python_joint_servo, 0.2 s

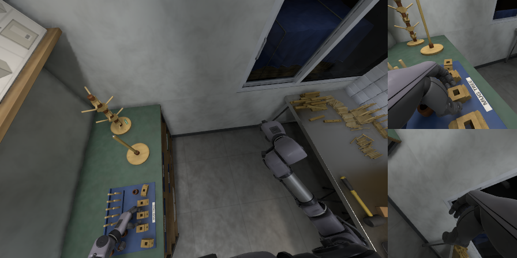R joints -20 40 130 0 -65 20, 418 -435 370, 19 -39 -90, 98 6 18, 43, tips 15 18 124, 23 76 125, 5 76 125, -11 40 66, -27 38 59. L joints -40 32 91 96 -27 -46, 165 334 50, -4 -48 -88, -100 7 1, 39, tips 15 -19 124, 23 -73 126, 5 -74 125, -11 -40 66, -27 -38 59. Torso joints 742. Base. Camera 221 -13 985, 43 -9 -90, -21 -98 0
right.servo_j([-0.347, 0.701, 2.269, 0.004, -1.138, 0.351])
right.gripper.move(0.043)
right.move_thumb(0.015, 0.018, 0.124)
right.move_index(0.023, 0.076, 0.125)
right.move_middle(0.005, 0.076, 0.125)
right.move_ring(-0.011, 0.040, 0.066)
right.move_little(-0.027, 0.038, 0.059)
left.servo_j([-0.693, 0.565, 1.596, 1.678, -0.472, -0.803])
left.gripper.move(0.039)
left.move_thumb(0.015, -0.019, 0.124)
left.move_index(0.023, -0.073, 0.126)
left.move_middle(0.005, -0.074, 0.125)
left.move_ring(-0.011, -0.040, 0.066)
left.move_little(-0.027, -0.038, 0.059)
torso.move(0.742)
base.move(0.000, 0.000, 0.000)

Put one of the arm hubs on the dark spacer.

right.servo_j([-0.347, 0.700, 2.269, 0.005, -1.137, 0.351])
right.move_ring(-0.011, 0.041, 0.065)
left.servo_j([-0.671, 0.531, 1.566, 1.655, -0.478, -0.824])
left.gripper.move(0.031)
left.move_thumb(0.015, -0.024, 0.124)
left.move_index(0.022, -0.067, 0.126)
left.move_middle(0.005, -0.069, 0.125)
left.move_ring(-0.011, -0.040, 0.065)
